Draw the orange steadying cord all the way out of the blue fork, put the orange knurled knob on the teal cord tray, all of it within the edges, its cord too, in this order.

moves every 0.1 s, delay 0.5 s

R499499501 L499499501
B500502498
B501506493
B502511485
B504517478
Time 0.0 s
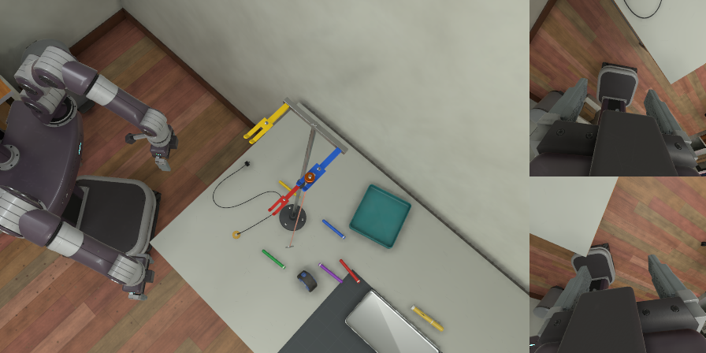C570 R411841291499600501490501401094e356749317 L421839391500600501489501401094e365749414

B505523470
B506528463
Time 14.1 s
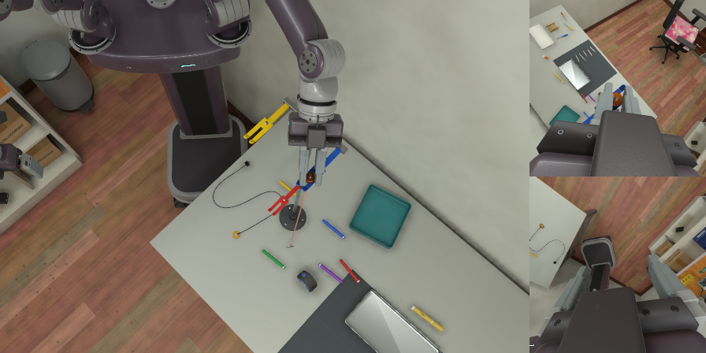C570 R349761345501600501400501495094e366669403 L520704321496571430400500505018e491661422

L501496501
L501493501
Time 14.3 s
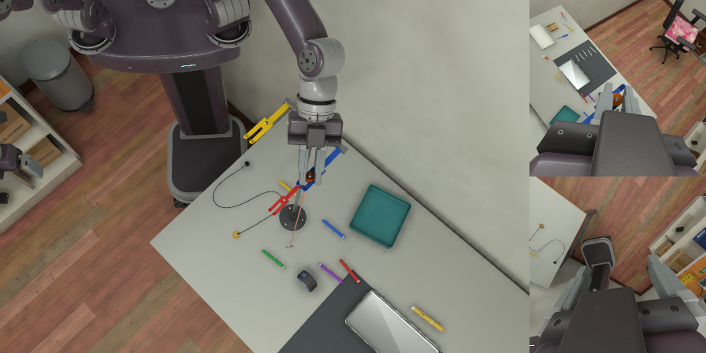C570 R349761345501600501400501495094e366669403 L520704321496571430400500505018e491661422

L499490500
L496488498
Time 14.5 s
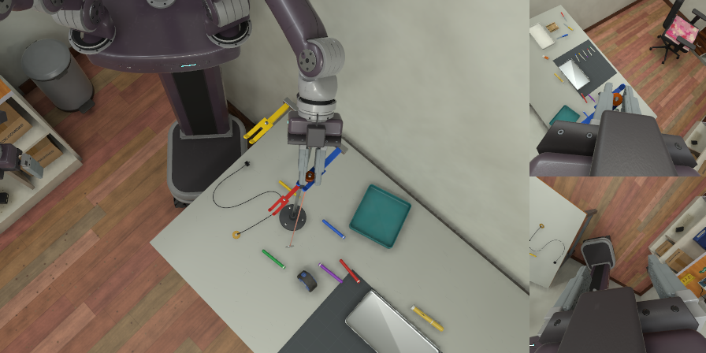C570 R349761345501600501400501495094e366669403 L520704321496571430400500505018e491661422

L491488494499501500500
L488489489498500500500
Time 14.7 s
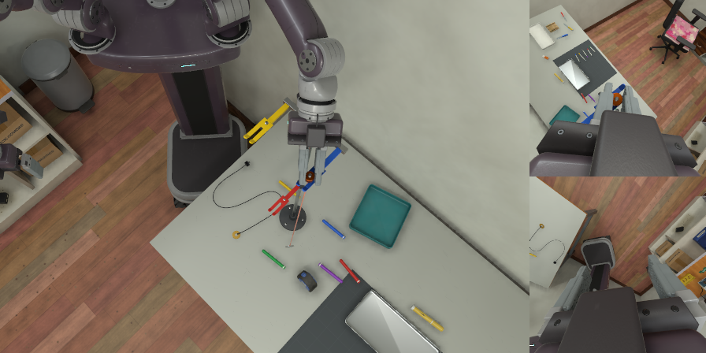C570 R349761345501600501400501495094e366669403 L520704321496571430400500505018e491661422

L487492488498498500500
L489494489497497500500
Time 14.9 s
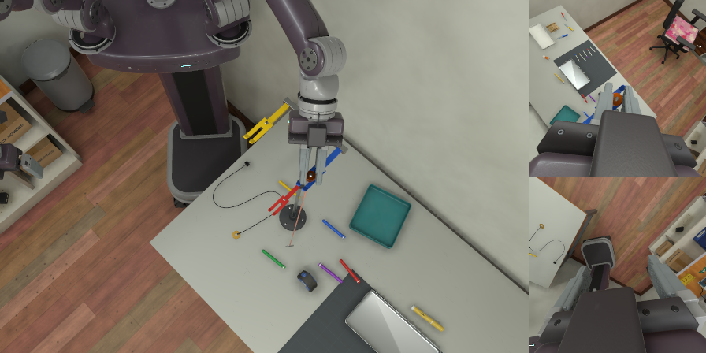C570 R349761345501600501400501495094e366669403 L521702321496571430400500505018e491661422

L493494490496495500500
L498494491496493500500
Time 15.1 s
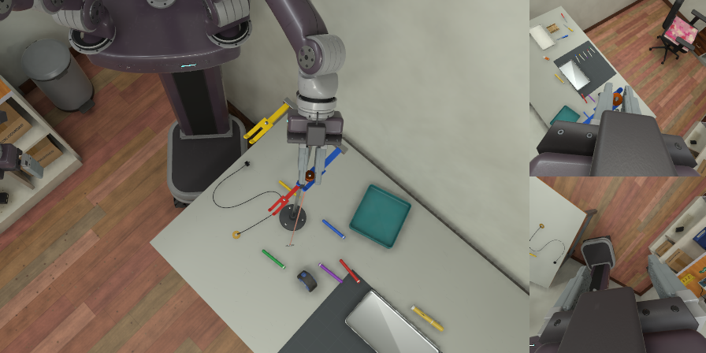C570 R349761345501600501400501495094e366669403 L519700320496571430400500505018e491661422

L503494491495492500500
L506495491495491500500
